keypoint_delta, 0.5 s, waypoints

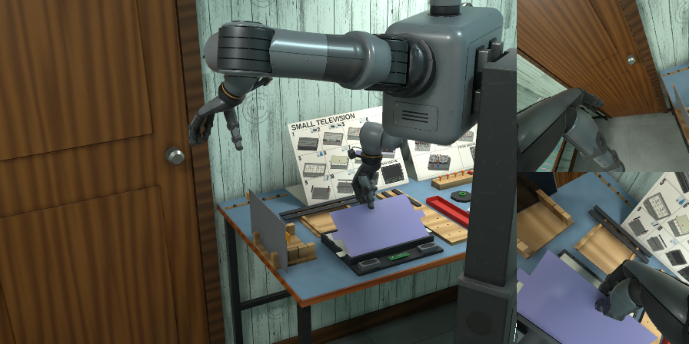R 295 853 1717, 21 85 -49, -37 53 76, 0, tips 16 39 123, 24 55 125, 6 55 125, -14 43 56. L -123 531 1464, -1 100 -1, 81 0 -59, 96, tips 17 13 122, 29 -106 123, 6 -107 125, -18 -107 121. Base. Camera 968, -2 39 92, 100 5 0

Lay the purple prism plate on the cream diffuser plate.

R499526501507497489481525547t500482500i501518499m500518499r500498506 L500500500 B500500500
